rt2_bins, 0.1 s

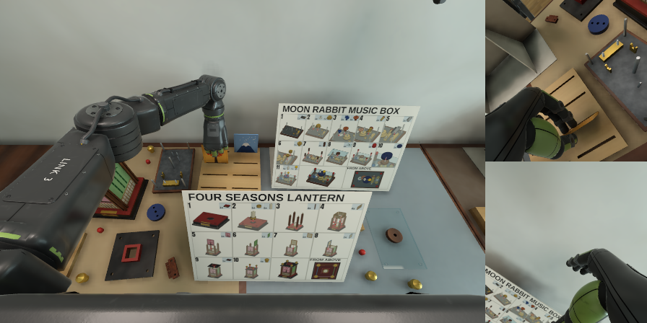R 530 -291 571, -1 0 -100, 100 0 -1, 96, tips 15 -12 123, 21 106 124, 4 106 125, -13 107 122, -28 104 102. L 558 100 105, 33 -1 -94, 94 -2 33, 5, tips 15 -35 125, 24 -56 126, 6 -55 126, -10 -40 66, -22 -39 60. Base. Head 0 55. Camera 96 -2 682, 57 0 -82, 0 -100 0

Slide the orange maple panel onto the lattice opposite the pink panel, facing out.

0 128 128 128 128 128 128 0 128 128 128 128 128 128 128 128 128 128 128 128 128 128 128 128 128 128 128 128 128 255 128 124 126 127 129 127 128 130 127 128 128 126 129 127 126 128 128 128 128 128
